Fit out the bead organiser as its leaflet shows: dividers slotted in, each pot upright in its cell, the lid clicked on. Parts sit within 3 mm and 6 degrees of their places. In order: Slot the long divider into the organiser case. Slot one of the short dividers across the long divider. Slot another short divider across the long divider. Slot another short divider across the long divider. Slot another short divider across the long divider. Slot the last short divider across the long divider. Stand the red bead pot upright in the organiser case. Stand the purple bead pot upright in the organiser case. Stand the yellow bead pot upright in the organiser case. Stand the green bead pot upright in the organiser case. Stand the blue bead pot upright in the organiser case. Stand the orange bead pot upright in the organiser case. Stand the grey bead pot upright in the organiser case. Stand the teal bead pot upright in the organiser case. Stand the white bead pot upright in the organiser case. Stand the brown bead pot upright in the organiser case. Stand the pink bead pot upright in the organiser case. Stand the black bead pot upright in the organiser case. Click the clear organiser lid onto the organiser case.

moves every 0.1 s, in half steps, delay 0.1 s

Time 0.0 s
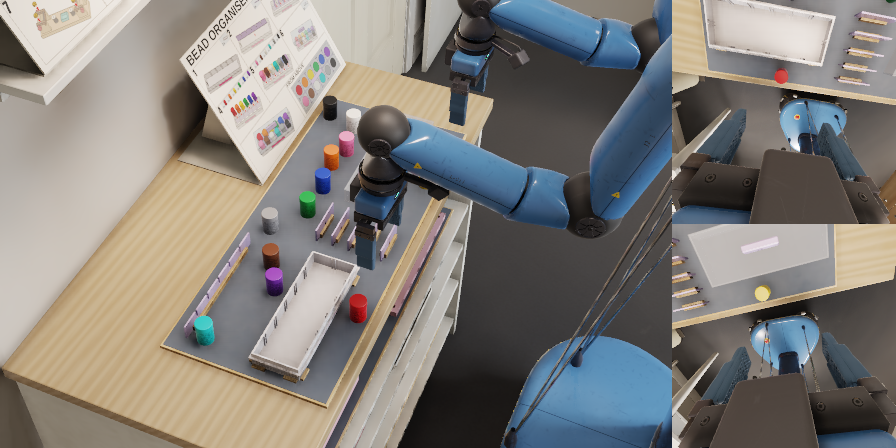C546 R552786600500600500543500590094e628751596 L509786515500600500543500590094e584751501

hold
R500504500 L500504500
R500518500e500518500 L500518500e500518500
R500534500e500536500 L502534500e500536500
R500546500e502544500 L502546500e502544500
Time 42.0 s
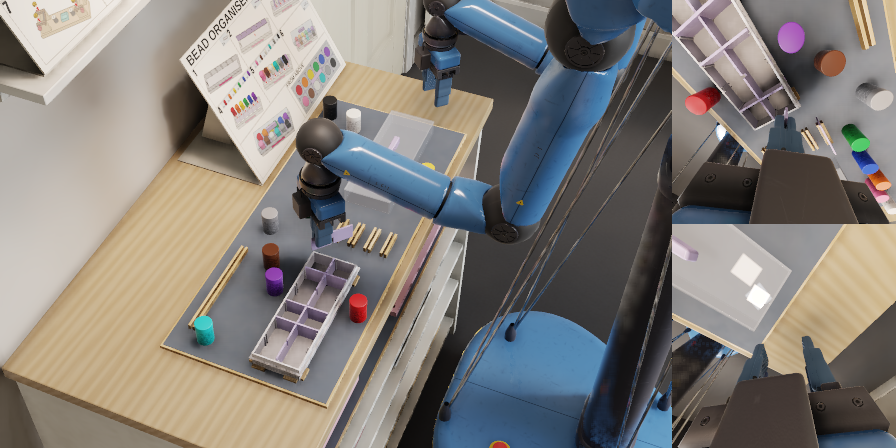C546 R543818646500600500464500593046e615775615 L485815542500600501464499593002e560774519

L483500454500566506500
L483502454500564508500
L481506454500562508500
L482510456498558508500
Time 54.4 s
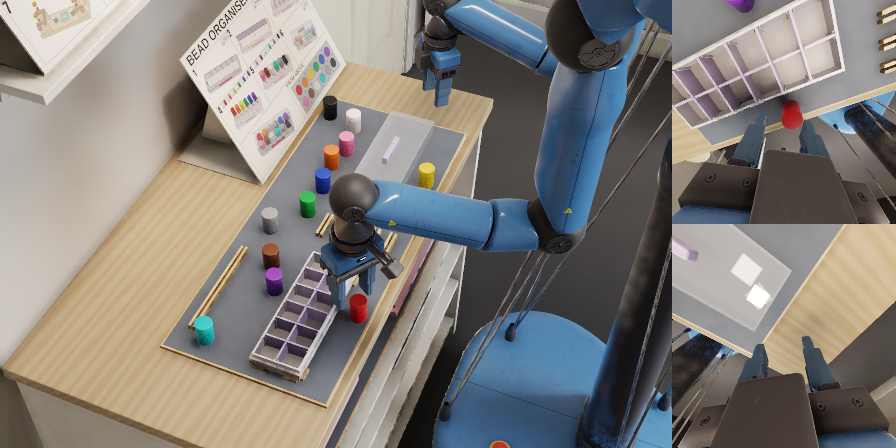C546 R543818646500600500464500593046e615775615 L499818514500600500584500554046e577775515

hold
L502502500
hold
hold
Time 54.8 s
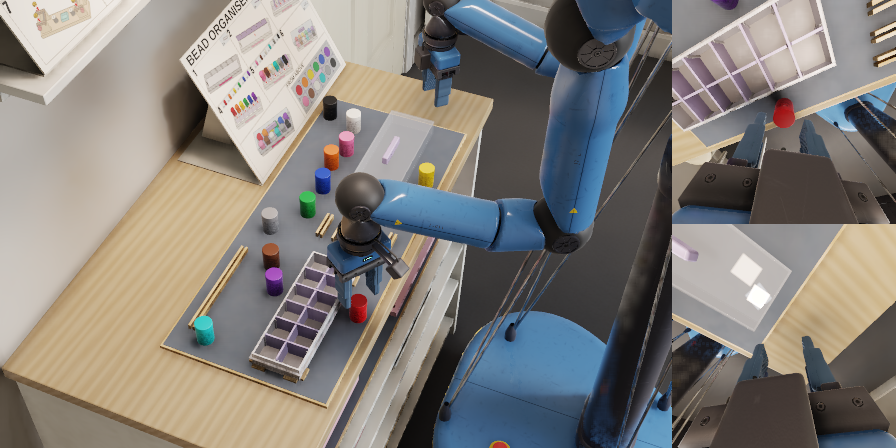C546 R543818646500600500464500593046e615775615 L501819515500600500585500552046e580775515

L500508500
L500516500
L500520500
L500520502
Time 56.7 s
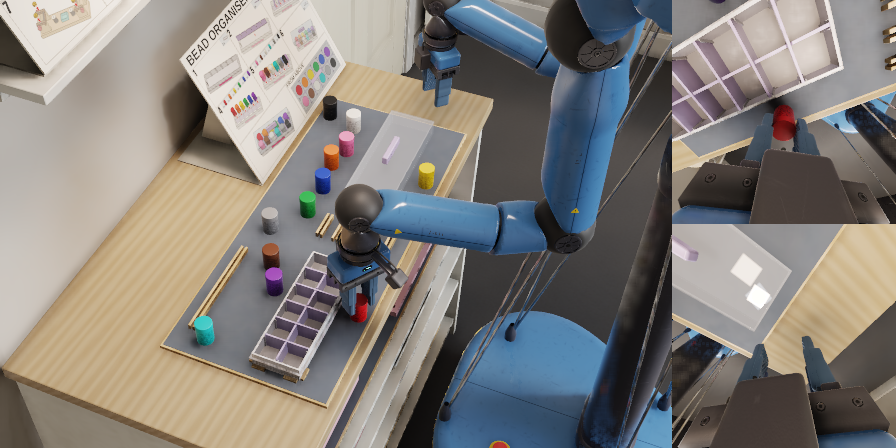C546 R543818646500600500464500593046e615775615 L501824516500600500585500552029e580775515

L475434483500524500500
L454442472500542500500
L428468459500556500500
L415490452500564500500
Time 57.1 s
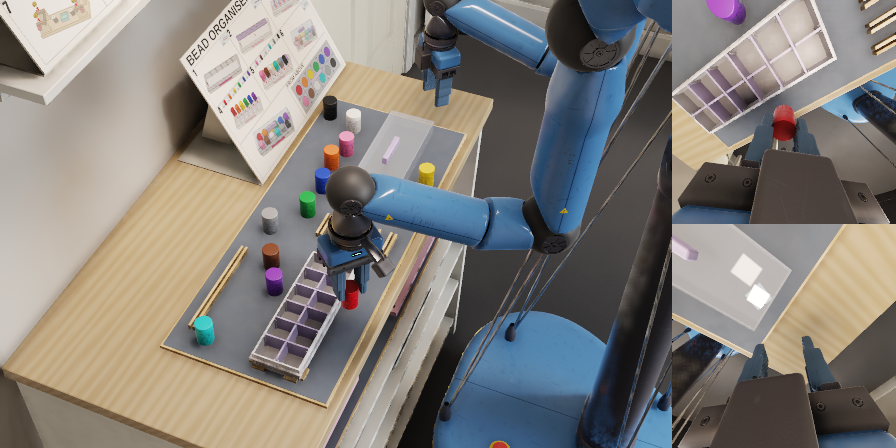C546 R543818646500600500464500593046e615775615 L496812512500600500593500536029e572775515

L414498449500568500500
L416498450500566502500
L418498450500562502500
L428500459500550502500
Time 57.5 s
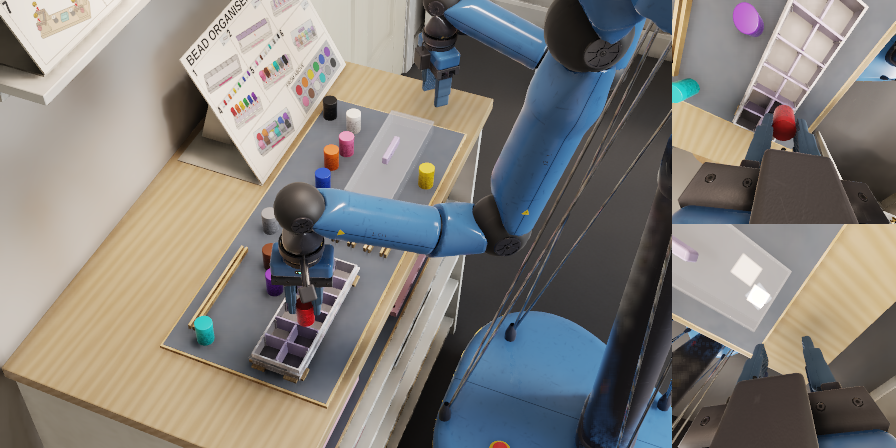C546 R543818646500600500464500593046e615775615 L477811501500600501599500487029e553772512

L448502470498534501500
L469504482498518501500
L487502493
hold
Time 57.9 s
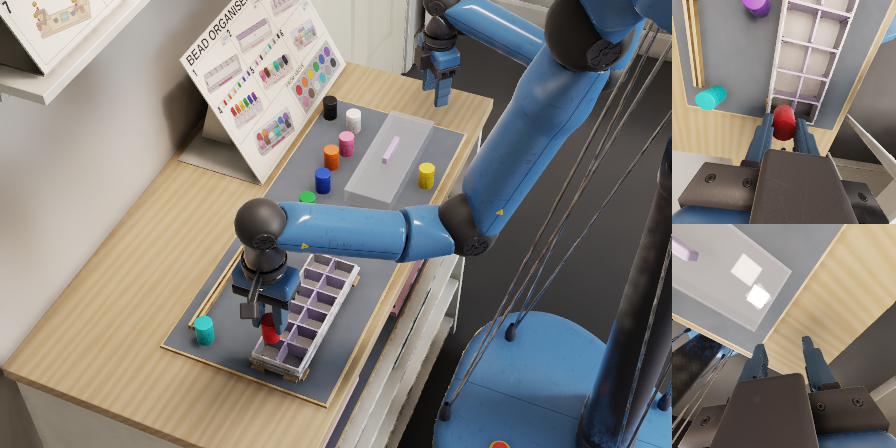C546 R543818646500600500464500593046e615775615 L465811494500600500592500461029e542769509

hold
hold
hold
L500520500
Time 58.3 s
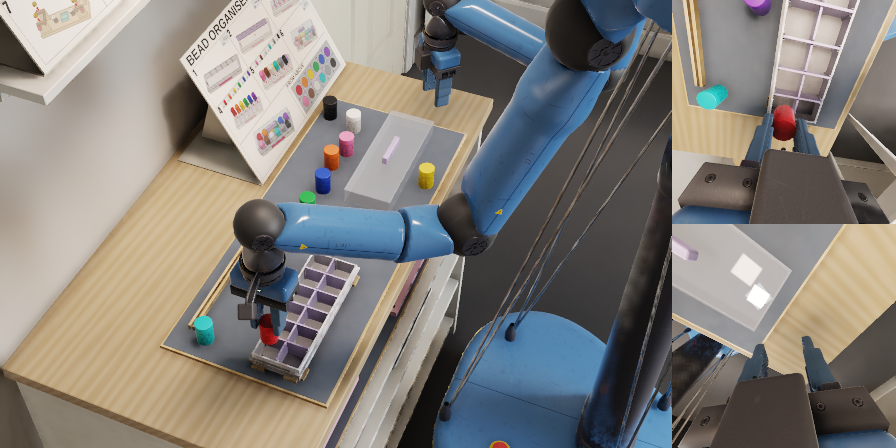C546 R543818646500600500464500593046e615775615 L464811494500600500592500460029e541769509

L500540500
L502548500
L500546500
L500538500
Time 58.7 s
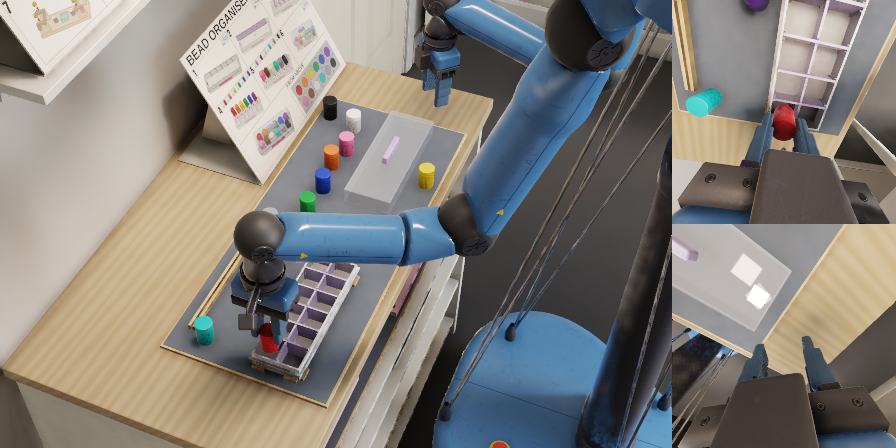C546 R543818646500600500464500593046e615775615 L464819494500600500592500460029e542769509

L502526500
L502512500
hold
hold
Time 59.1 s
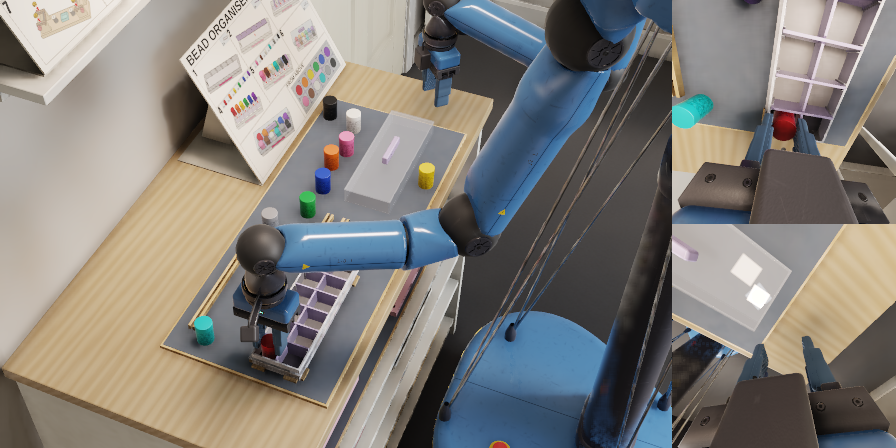C546 R543818646500600500464500593046e615775615 L464824494500600500592500460029e543769509

L500500500500500500517
hold
hold
hold
L500500500
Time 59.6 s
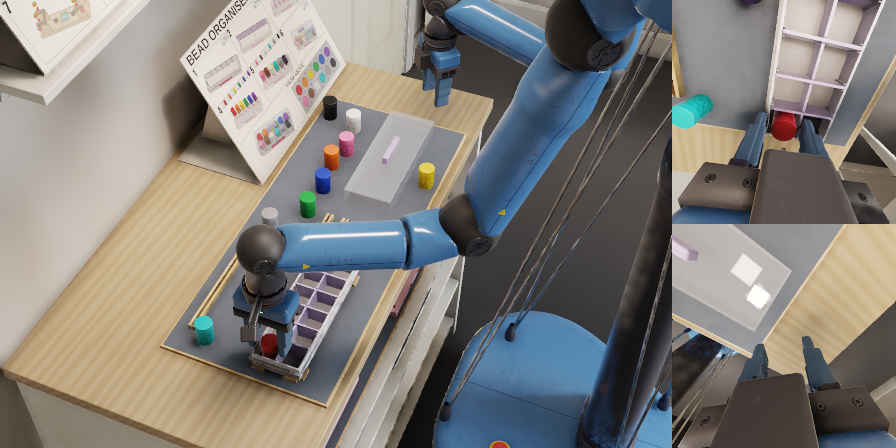C546 R543818646500600500464500593046e615775615 L464825494500600500592500460044e543769509

hold
L500490500
L500470502
L501464521500486500500
L502474550500462500500
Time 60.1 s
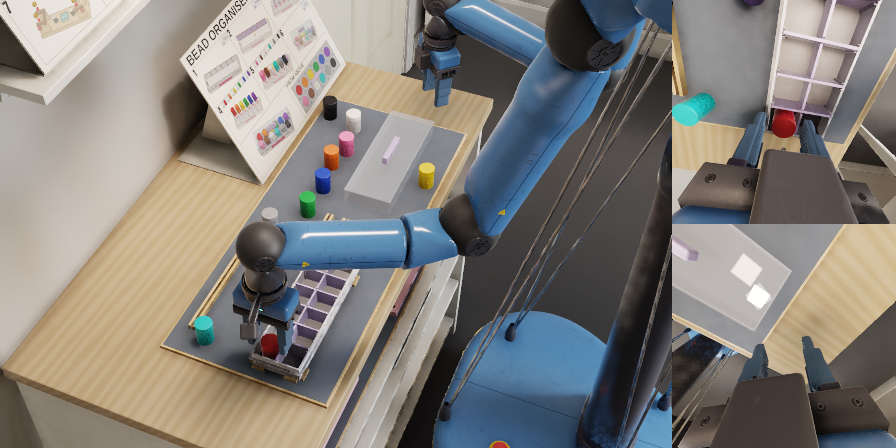C546 R543818646500600500464500593046e615775615 L464822494500600500592500460046e543769509

L501486568500446498500
L500492574500438498500
L500496572500434500500
L501500570502434500500
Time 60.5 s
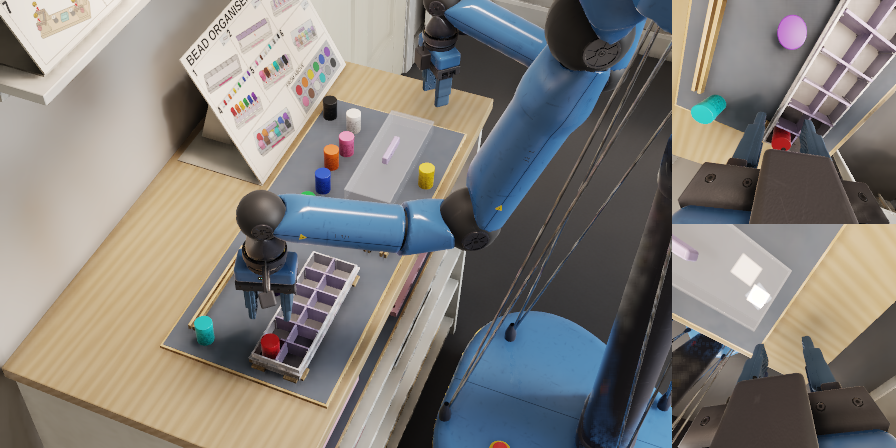C546 R543818646500600500464500593046e615775615 L464818507500600500600500496046e543769513

L501500570502434500500
L500500572500436500500
L500500566500448500500
L500504549502466500500
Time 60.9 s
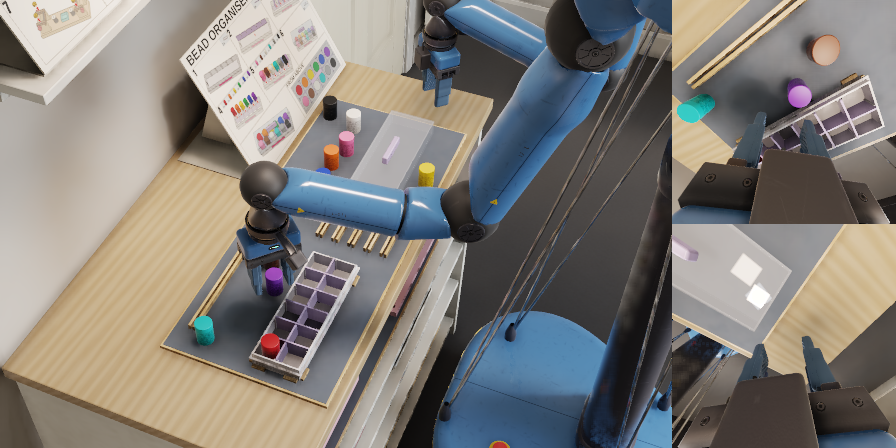C546 R543818646500600500464500593046e615775615 L465818523500600500590500545046e544770517

L501506529502480500500
L501504513
hold
hold
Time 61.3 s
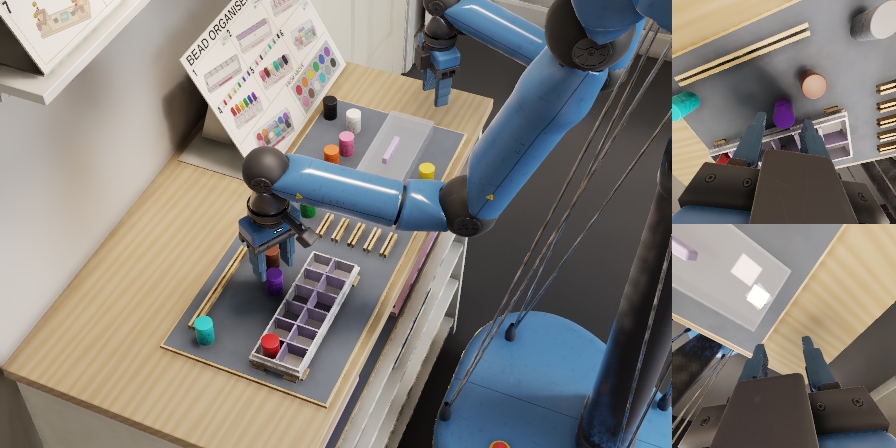C546 R543818646500600500464500593046e615775615 L464819531500600500580500560046e543769519

hold
hold
L500506500
L500516498
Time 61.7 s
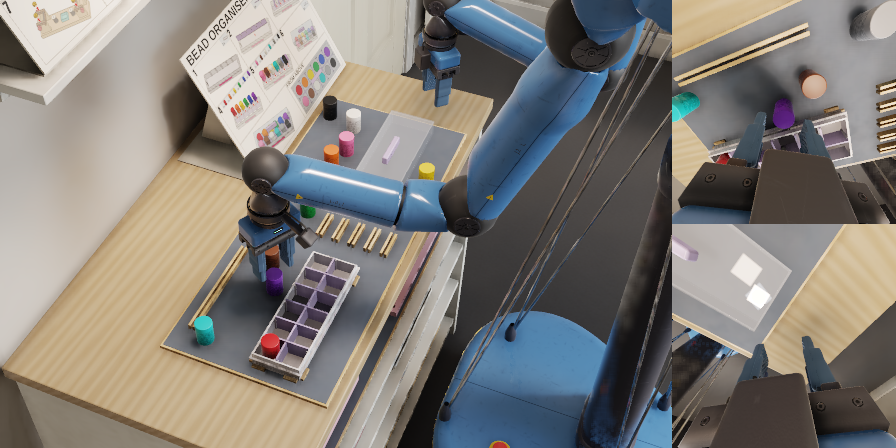C546 R543818646500600500464500593046e615775615 L464819531500600500580500559046e543769519

L500520498
L502520500
L502520500
L500516500
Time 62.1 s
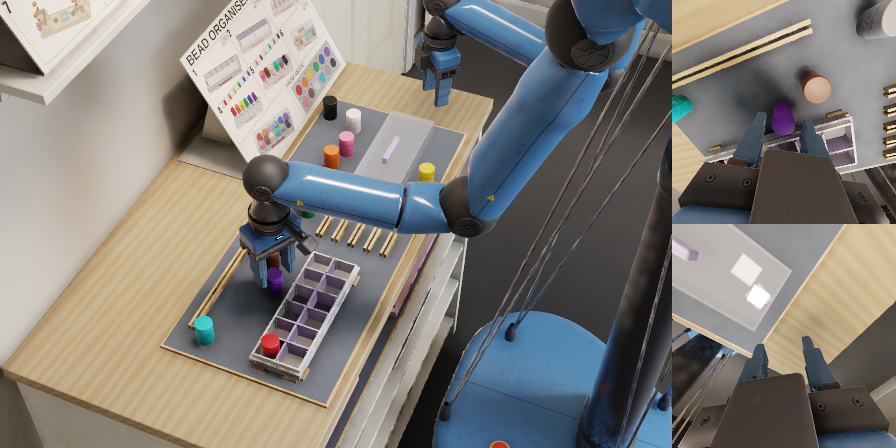C546 R543818646500600500464500593046e615775615 L465824531500600500580500559046e544770519

L500508500
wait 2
L500500500500500500460
L500500500500500500460
L500498500500500500460
hold
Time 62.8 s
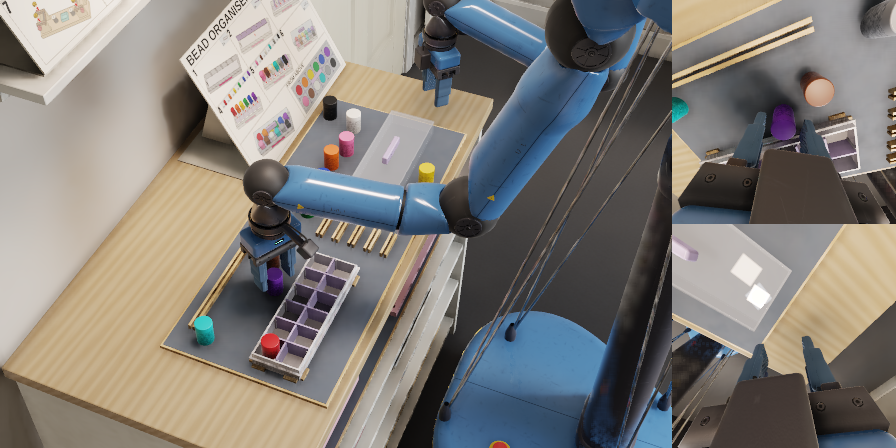C546 R543818646500600500464500593046e615775615 L465825531500600500580500559046e544770519

L500500500500500500461
hold
L500496500
L500478500
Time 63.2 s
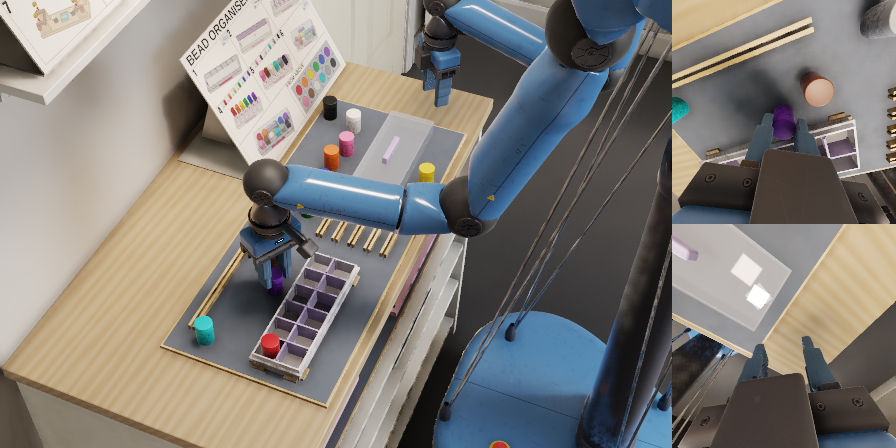C546 R543818646500600500464500593046e615775615 L465825531500600500580500559029e544770519

L500458500500504500500
L508446502500518500500
L515444506500536500500
L528458513498554500500
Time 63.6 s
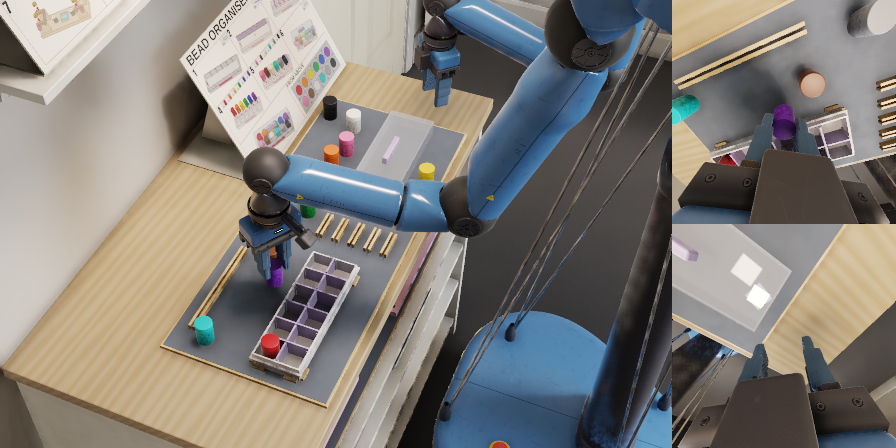C546 R543818646500600500464500593046e615775615 L465817531500600501584500554029e544770519

L539474518499564498500
L545486520500568498500
L545494520502568500500
L546500522500566500500
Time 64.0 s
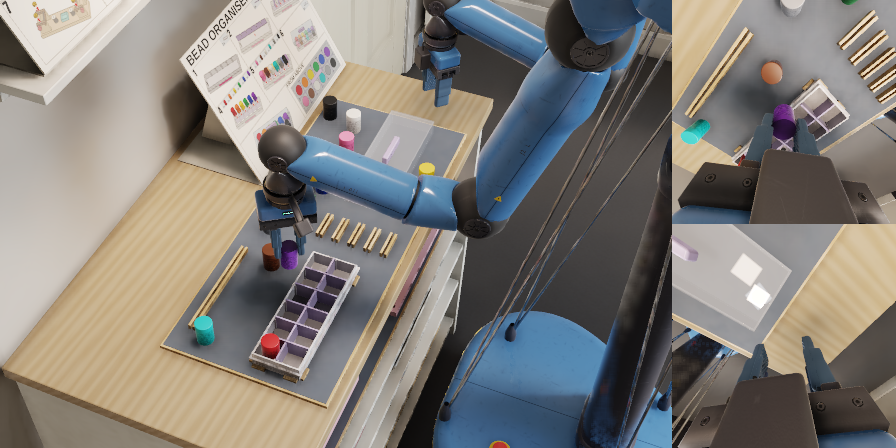C546 R543818646500600500464500593046e615775615 L473811534500600500599500512029e549771520

L546500522500562500500
L539500518500548500500
L530502514500532500500
L517502506500518498500
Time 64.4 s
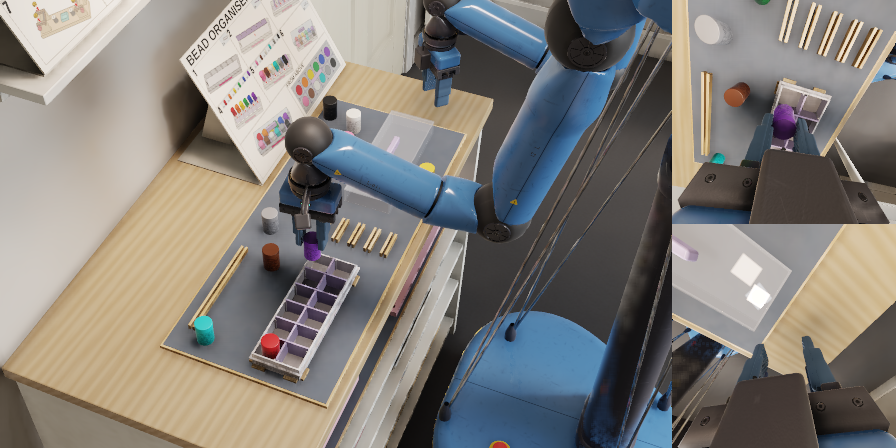C546 R543818646500600500464500593046e615775615 L482811539500600500594500467029e557773519

L506502501
hold
hold
L500518500
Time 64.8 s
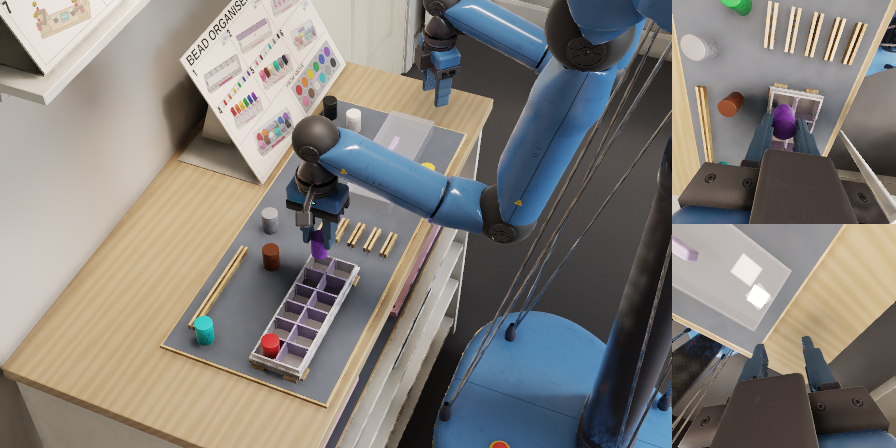C546 R543818646500600500464500593046e615775615 L484811540500600500591500460029e558773519

L500538500
L500548498500498502500
L500548498
L500538500
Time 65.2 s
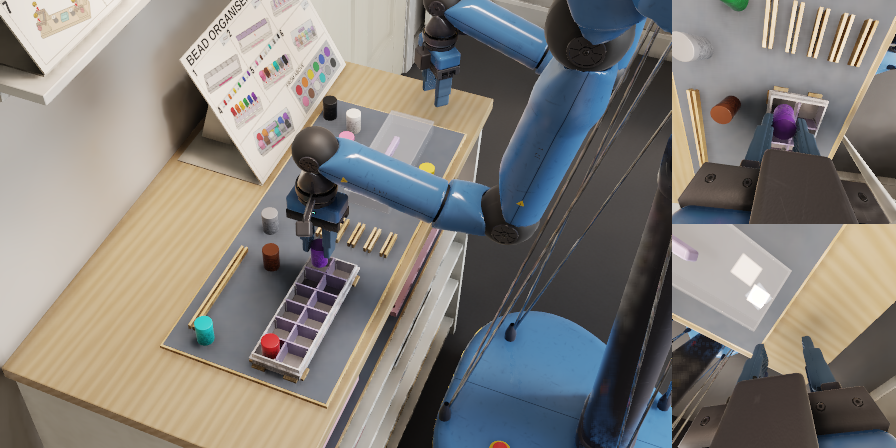C546 R543818646500600500464500593046e615775615 L484818540500600500592500460029e560774519

L500524500
L500512500
hold
hold
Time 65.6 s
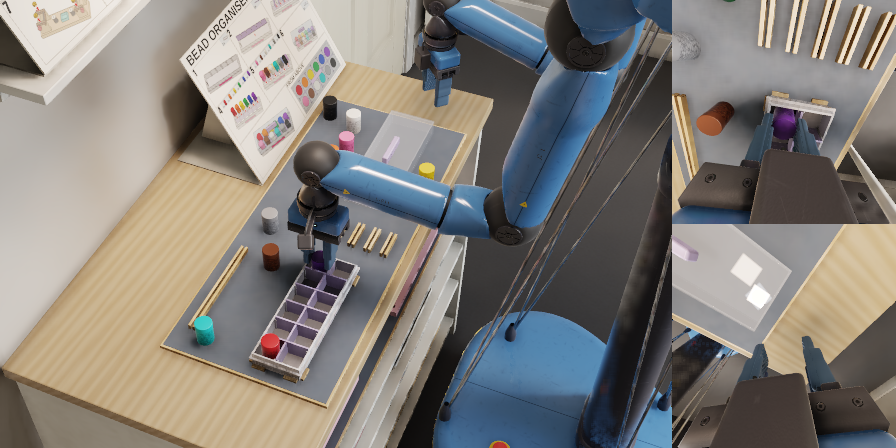C546 R543818646500600500464500593046e615775615 L484824539500600500592500460029e561774519

L500500500500500500517
hold
hold
hold
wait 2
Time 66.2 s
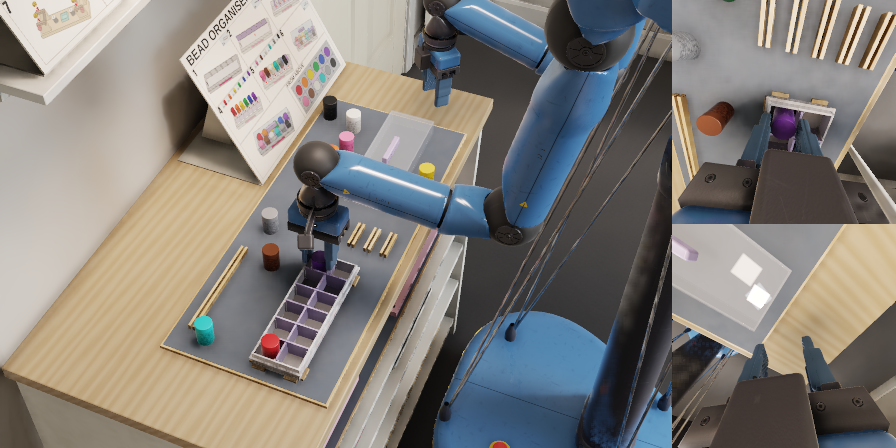C546 R543818646500600500464500593046e615775615 L484824540500600500592500460034e561774519

L500490500
L500472502
L515466516
L537474542
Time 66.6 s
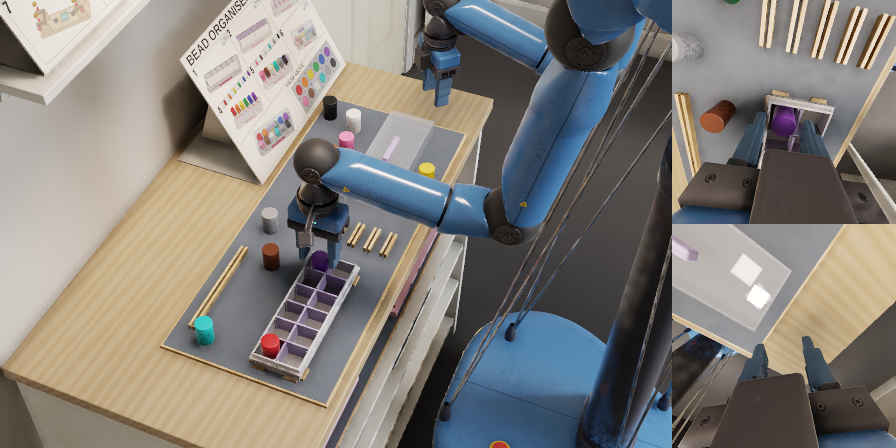C546 R543818646500600500464500593046e615775615 L484822540500600500592500460046e561774519

L560486565
L575494581
L579498588
L580500590
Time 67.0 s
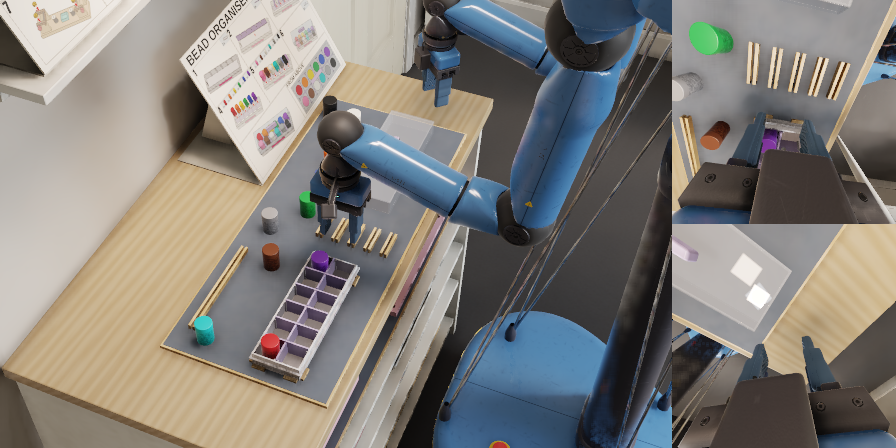C546 R543818646500600500464500593046e615775615 L496818553500600500592500460046e567774519

L580500590
L580500590
L582500591
L582500591
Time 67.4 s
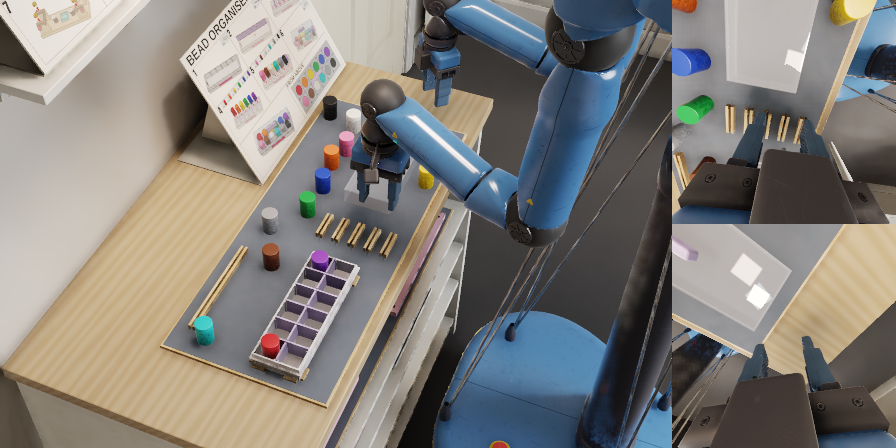C546 R543818646500600500464500593046e615775615 L513818572499600499592500460046e570775519

L577500588
L571500580
L556502564
L537506542
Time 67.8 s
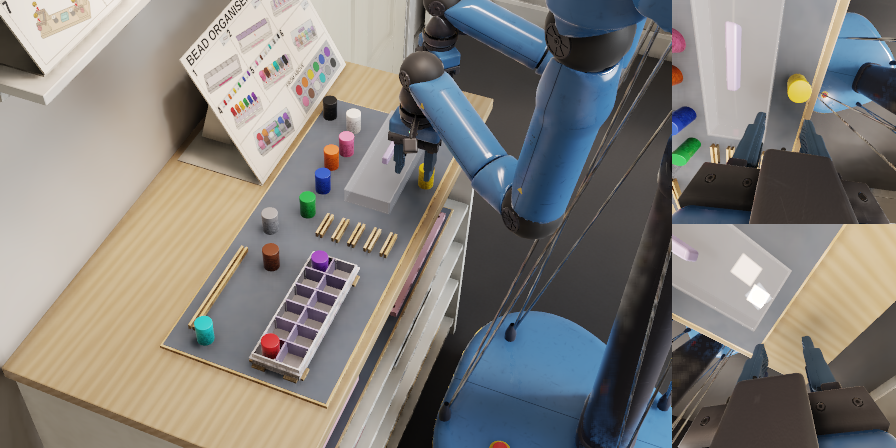C546 R543818646500600500464500593046e615775615 L530818591499600499592500460046e569774523

L519506523
hold
hold
hold
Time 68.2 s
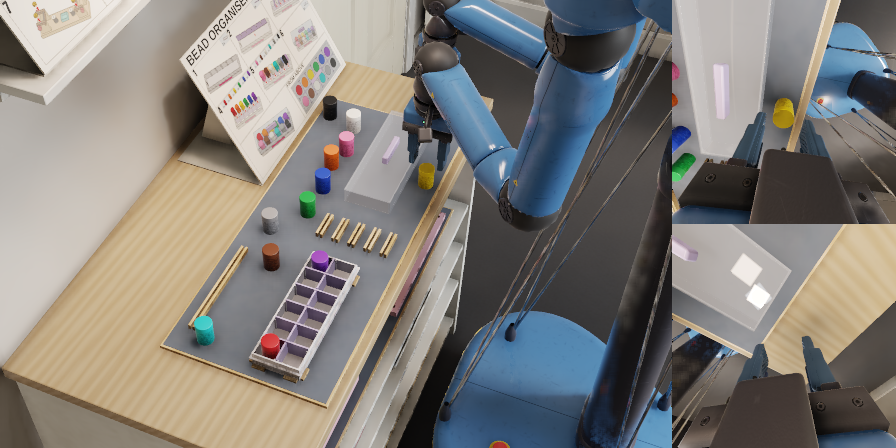C546 R543818646500600500464500593046e615775615 L536819597500600500592500461046e569774526

L500508500
L500516500
L500520500
L500520500
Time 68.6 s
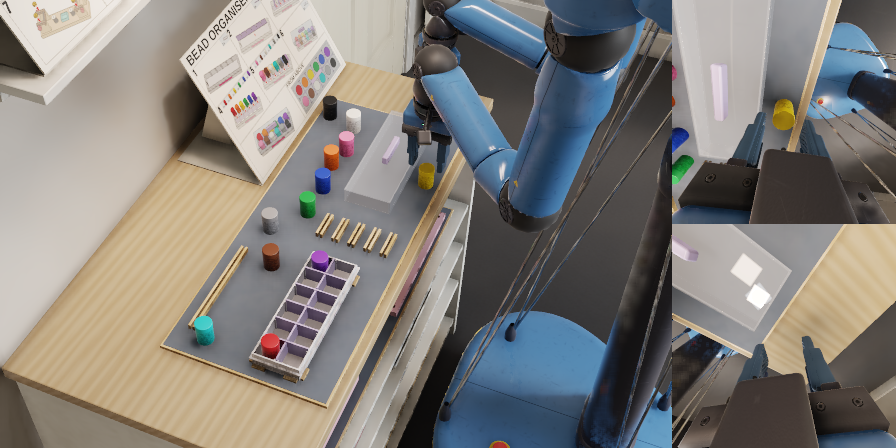C546 R543818646500600500464500593046e615775615 L536820597500600500592500460046e569774526

L500520500
L500518500
hold
hold
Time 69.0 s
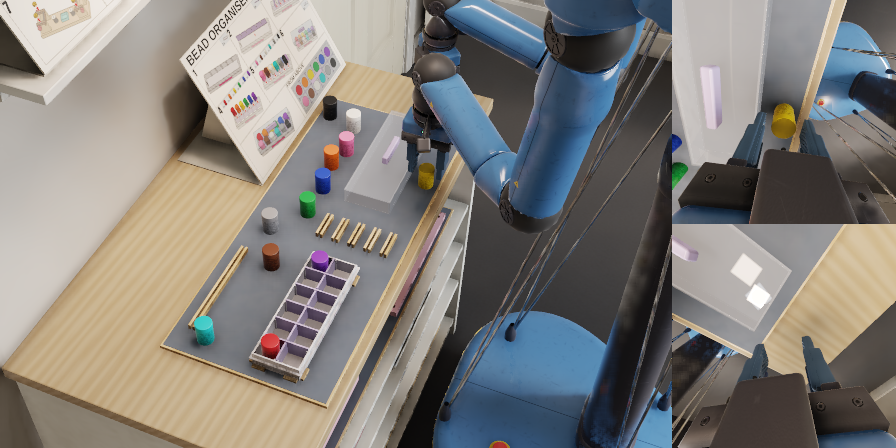C546 R543818646500600500464500593046e615775615 L536825597500600500592500460046e569774525

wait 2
L500500500500500500460
L500500500500500500460
L500500500500500500460
hold
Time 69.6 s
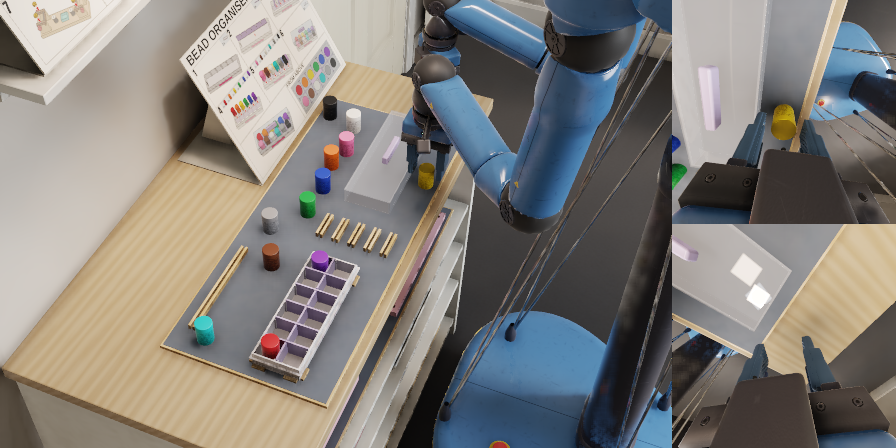C546 R543818646500600500464500593046e615775615 L536825597500600500592500460046e569774525

L500500500500500500464
hold
L500496500
L500476500
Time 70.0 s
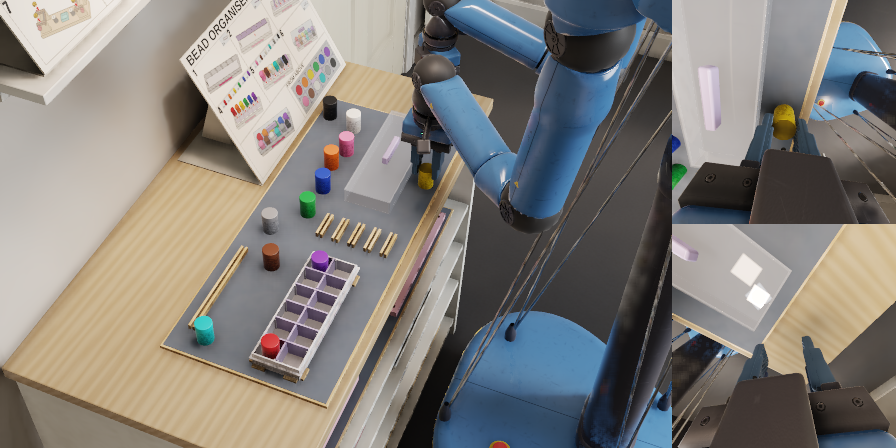C546 R543818646500600500464500593046e615775615 L536825597500600500592500460029e569774525

L499454498
L489440485
L474436465
L453456434
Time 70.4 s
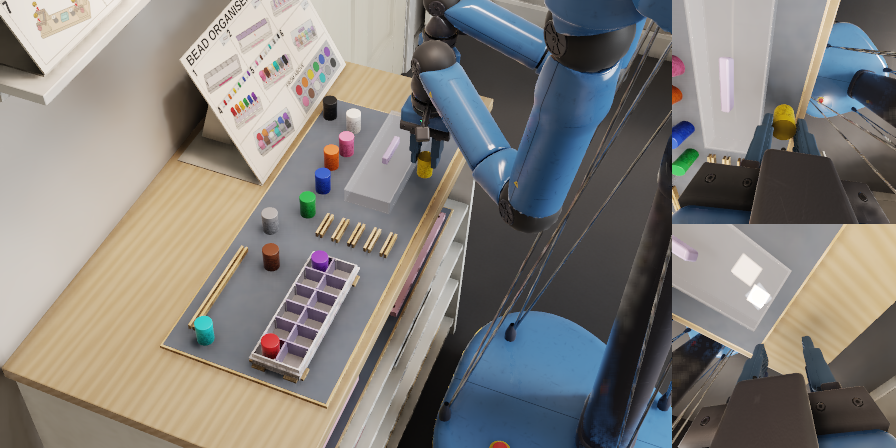C546 R543818646500600500464500593046e615775615 L534815595500600500592500460029e569774525

L432482409
L425496398
L423500396
L423502396
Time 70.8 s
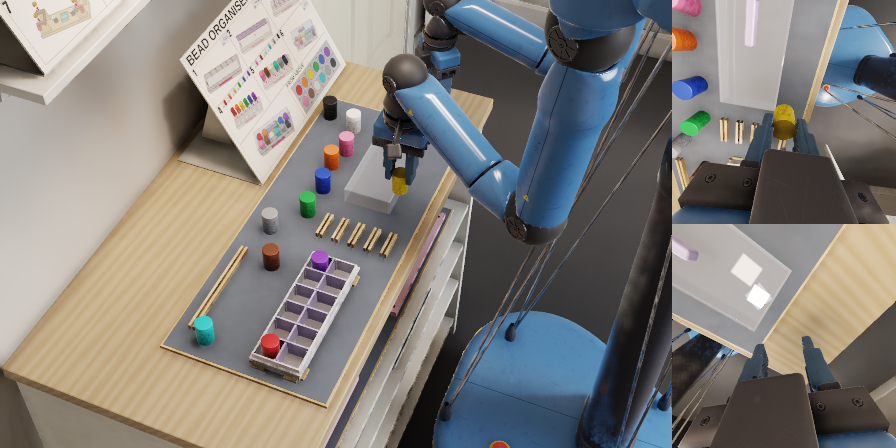C546 R543818646500600500464500593046e615775615 L519810575501600501592500460029e570775519

L423500396
L423500396
L423502396
L423502396
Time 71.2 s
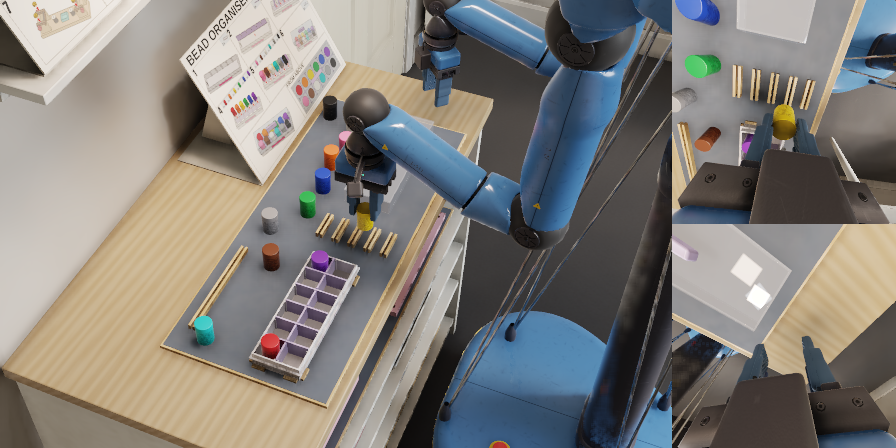C546 R543818646500600500464500593046e615775615 L503810553501600501592500460029e571775517

L421502396
L421502397
L423500398
L427500403
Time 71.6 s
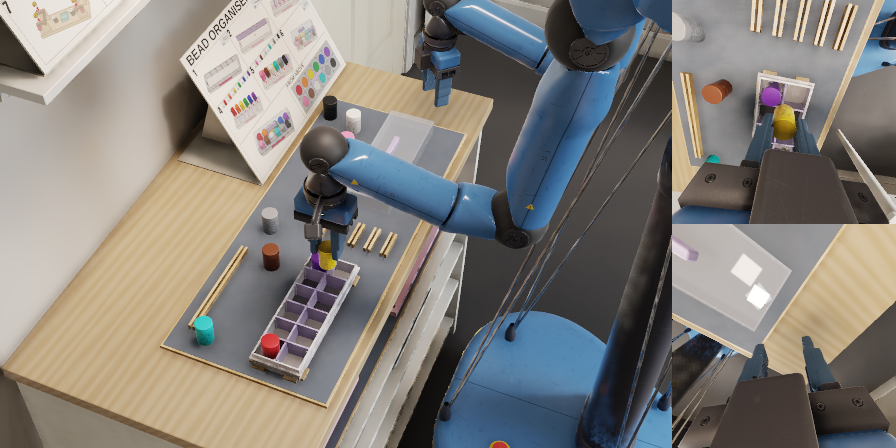C546 R543818646500600500464500593046e615775615 L486811530500600501592500460029e563774517

L435502413
L452502436
L468502457
L485502478
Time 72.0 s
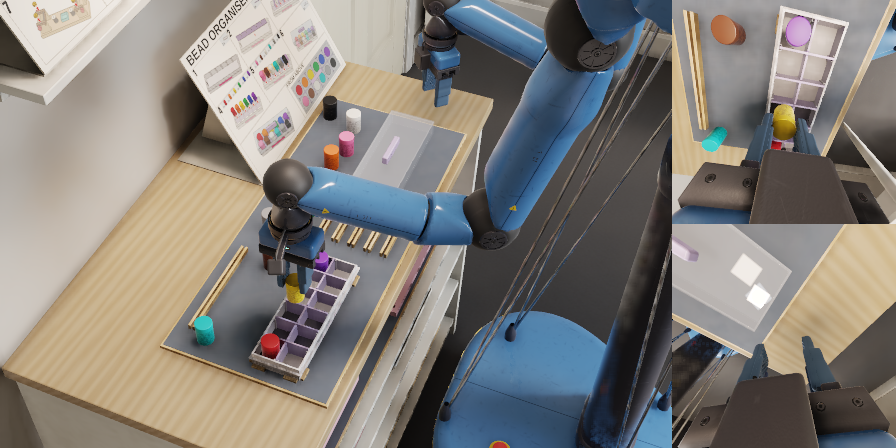C546 R543818646500600500464500593046e615775615 L474811515500600500592500461029e552772515

hold
L500500500
hold
L500502500
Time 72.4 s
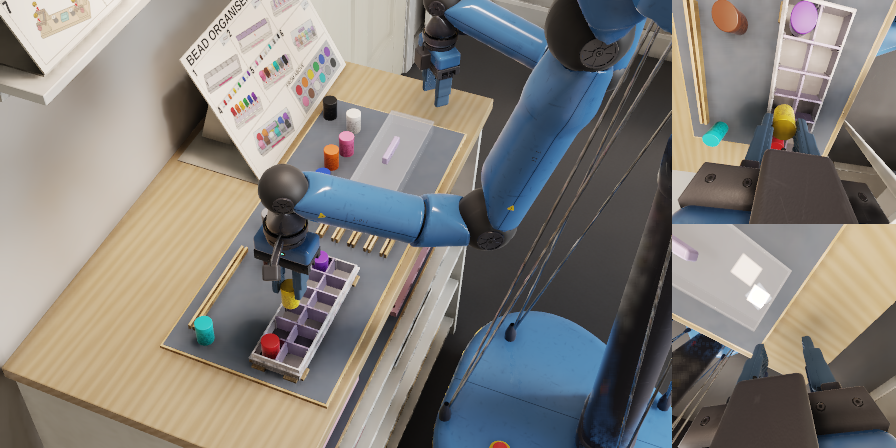C546 R543818646500600500464500593046e615775615 L472811512500600500592500460029e550772514

L500520500
L500538500
L500548500502502500500
L500548500
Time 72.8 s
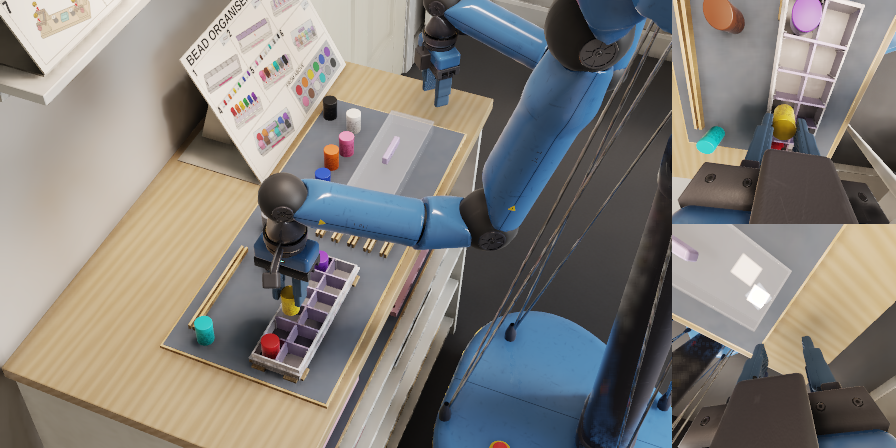C546 R543818646500600500464500593046e615775615 L472817512500600500592500460029e551772514

L500538500500500500500
L500524500
L500512500
hold
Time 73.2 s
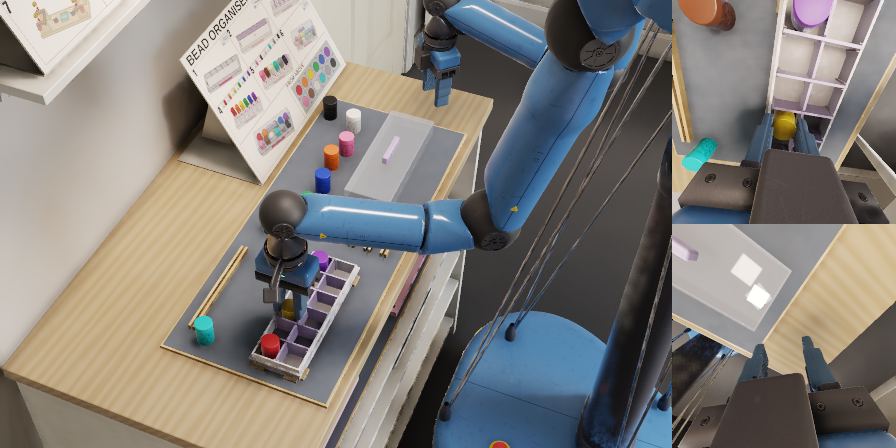C546 R543818646500600500464500593046e615775615 L472824512500600500592500460029e552772514

hold
hold
L500502500500500500517
hold
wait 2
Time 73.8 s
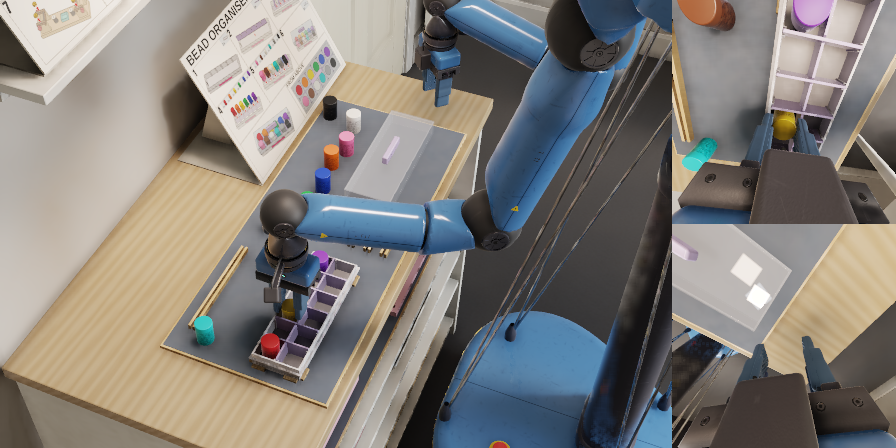C546 R543818646500600500464500593046e615775615 L472824512500600500592500460029e552772514

hold
L500500500
L501490502
L501470502
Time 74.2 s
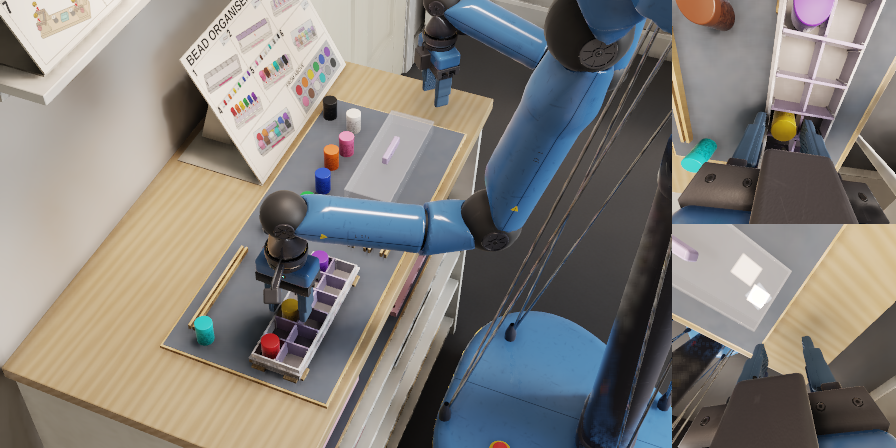C546 R543818646500600500464500593046e615775615 L472825512500600500592500460046e552772514

L502464523
L504474559
L508486591
R500500500 L511494612
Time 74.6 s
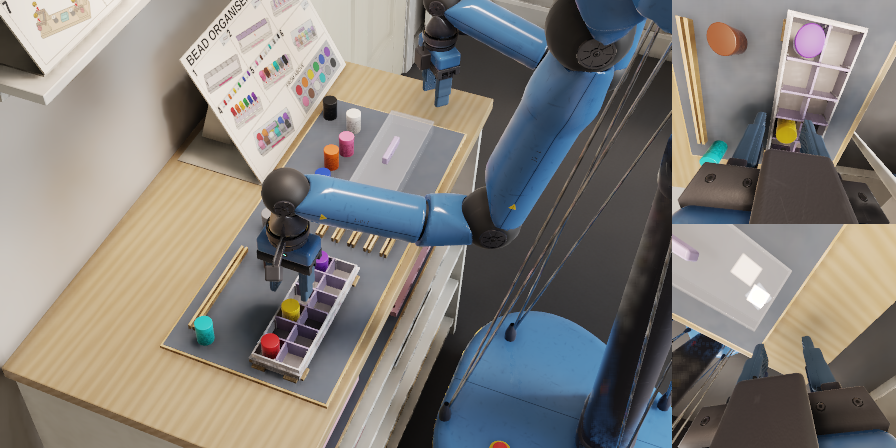C546 R543818646500600500464500593046e615775615 L473818521500600500592500460046e552772516

L513496621
L512498623
L512500623
L512500623
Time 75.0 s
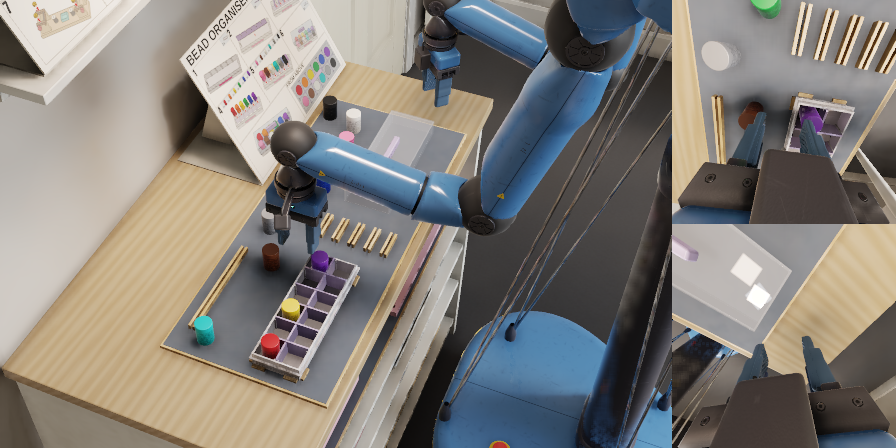C546 R543818646500600500464500593046e615775615 L475818548500600500592500460046e551772522

L511498618
L509500610
L507502588
L506504559
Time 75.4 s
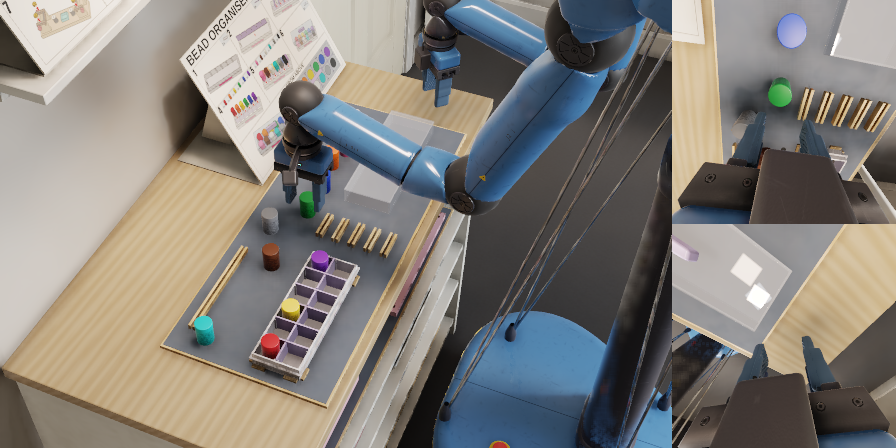C546 R543818646500600500464500593046e615775615 L478818573500600500592500460046e547769531

L503504530
L501502511
hold
hold
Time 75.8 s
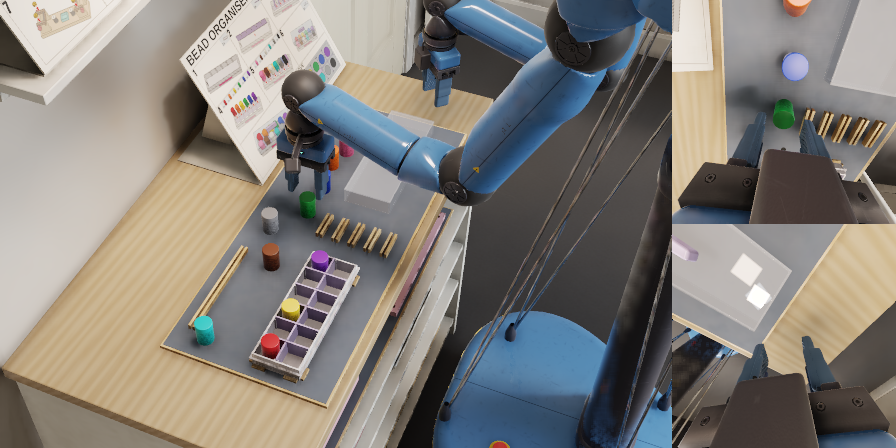C546 R543818646500600500464500593046e615775615 L478819579500600500592500460046e545768534

hold
L500508500
L500516498
L500520498
